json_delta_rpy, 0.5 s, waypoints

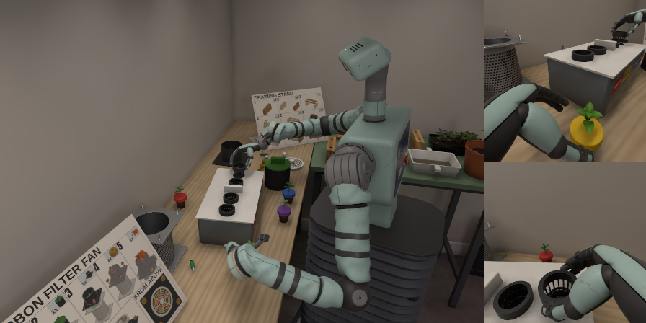R 508 16 158, -6 73 -68, 99 10 2, 49, tips 13 8 104, 18 70 105, 3 70 105. L 288 361 77, -8 -69 -72, -99 11 0, 69, tips 13 2 104, 20 -80 106, 6 -80 105. Base. Camera -124 1075 829, 45 -76 -47, -87 -50 -1

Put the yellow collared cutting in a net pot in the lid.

{"right": {"position": {"x": 0.5, "y": 0.1, "z": -27.1}, "rotation": {"roll": -0.5, "pitch": -0.2, "yaw": 0.0}, "grip": 0.42, "thumb": {"thumb_x": -0.1, "thumb_y": 10.2, "thumb_z": -0.9}, "index": {"index_x": -0.2, "index_y": -6.2, "index_z": -0.5}, "middle": {"middle_x": 0.1, "middle_y": -4.4, "middle_z": -0.6}}, "left": {"position": {"x": -2.5, "y": -24.5, "z": -25.4}, "rotation": {"roll": 0.2, "pitch": -0.4, "yaw": 0.5}, "thumb": {"thumb_x": 0.1, "thumb_y": 0.3, "thumb_z": 0.0}, "index": {"index_x": -0.1, "index_y": -0.1, "index_z": 0.0}, "middle": {"middle_x": 0.0, "middle_y": -0.3, "middle_z": 0.0}}, "base": {"forward": 0.0, "left": 0.1, "turn_left": 0.0}}
